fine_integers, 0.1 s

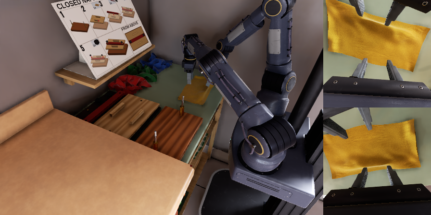R 382 -268 57, 20 0 -98, -6 -100 -2, 50. L 488 -235 60, -8 -1 -100, -17 98 0, 50. Base. Camera 161 797 680, 35 -71 -61, -89 -45 1
38168,-26784,5651,-31140,971,-3136,4985,48832,-23475,6015,2682,-30505,39,4999,0,0,0

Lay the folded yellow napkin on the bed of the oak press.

38424,-25651,5164,-31261,-683,-3105,4985,49573,-24675,5216,932,-30379,-92,4999,-3,14,1
